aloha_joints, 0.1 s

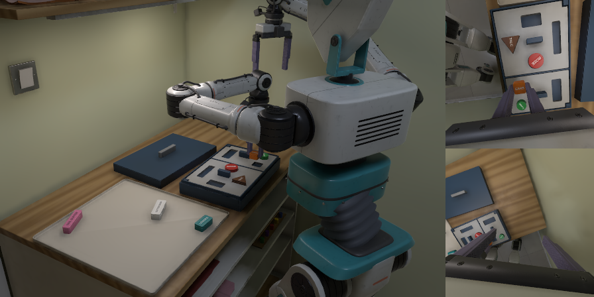R joints 120 13 -94 51 -68 110 -139, 540 -119 1147, 0 0 -100, 0 -100 0, 128. L joints 90 24 -87 112 91 -93 29, 373 53 905, 0 1 -100, 86 52 0, 31. Torso joints 322. Base. Camera -667 833 1523, 77 -48 -42, -52 -85 2
[1.571, 0.422, -1.514, 1.951, 1.591, -1.632, 0.502, 0.24, 2.090, 0.222, -1.646, 0.895, -1.189, 1.914, -2.420, 1.00, 0.322, 0.000, 0.000, 0.000]

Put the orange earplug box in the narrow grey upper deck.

[1.563, 0.374, -1.544, 1.908, 1.565, -1.596, 0.506, 0.20, 2.093, 0.219, -1.645, 0.890, -1.188, 1.918, -2.422, 1.00, 0.320, 0.000, 0.000, 0.000]
